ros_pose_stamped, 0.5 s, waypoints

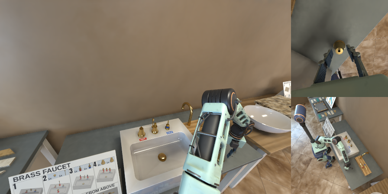R 271 -516 69, 1 1 -100, -64 -77 -1, 56. Base. Camera 7 110 763, 83 -24 -51, -28 -96 0
pose: {position: {x: 0.2708, y: -0.5156, z: 0.0692}, orientation: {x: -0.941, y: 0.339, z: -0.002, w: 0.005}}
gripper: {position: 0.0561}
base: {forward: 0.0000, left: 0.0000, turn_left: 0.000}

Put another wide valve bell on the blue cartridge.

pose: {position: {x: 0.2711, y: -0.5158, z: 0.0610}, orientation: {x: -0.941, y: 0.340, z: -0.002, w: 0.005}}
base: {forward: 0.0000, left: -0.0001, turn_left: 0.000}
